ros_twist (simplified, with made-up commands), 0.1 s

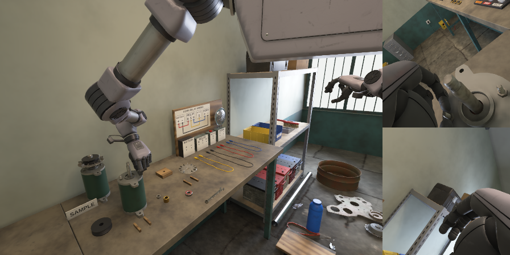R 544 -221 428, 71 29 -65, 60 24 76, 36, tips 15 22 124, 23 73 126, 5 73 125, -11 40 66, -27 38 59. L 218 555 153, 0 0 -100, 51 86 0, 3, tips 15 -33 108, 22 -58 109, 5 -44 69, -12 -41 61, -27 -39 55. Base. Camera -386 118 556, 91 29 -29, 29 -96 -6

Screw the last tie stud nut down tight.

right_twist: {linear: {x: 0.000, y: 0.000, z: 0.000}, angular: {x: 0.00, y: 0.00, z: 0.00}}
right_gripper: {position: 0.036}
right_thumb: {thumb_x: 0.000, thumb_y: 0.000, thumb_z: 0.000}
right_index: {index_x: 0.000, index_y: 0.000, index_z: 0.000}
right_middle: {middle_x: 0.000, middle_y: 0.000, middle_z: 0.000}
right_ring: {ring_x: 0.000, ring_y: 0.000, ring_z: 0.000}
right_little: {little_x: 0.000, little_y: 0.000, little_z: 0.000}
left_twist: {linear: {x: -0.004, y: 0.010, z: 0.000}, angular: {x: 0.01, y: 0.01, z: 1.15}}
left_gripper: {position: 0.004}
left_thumb: {thumb_x: 0.000, thumb_y: 0.000, thumb_z: 0.000}
left_index: {index_x: 0.000, index_y: 0.000, index_z: 0.000}
left_middle: {middle_x: 0.000, middle_y: 0.000, middle_z: 0.000}
left_ring: {ring_x: 0.000, ring_y: 0.003, ring_z: 0.012}
left_little: {little_x: 0.000, little_y: 0.000, little_z: 0.000}
cmd_vel: {linear: {x: 0.000, y: 0.000}, angular: {z: 0.00}}
